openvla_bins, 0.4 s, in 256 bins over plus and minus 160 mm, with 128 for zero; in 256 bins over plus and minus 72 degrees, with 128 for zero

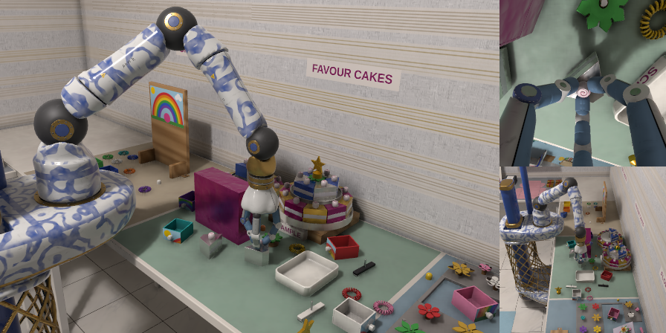R 23 182 1072, -2 93 36, 74 26 -62, 12, tips 0 -14 146, 13 7 145, -12 7 145. Base. Camera 1391, 2 -93 -36

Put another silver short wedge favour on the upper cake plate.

128 102 119 128 128 128 0 128 128 128 128 128 128 128 128 128 128 128 128
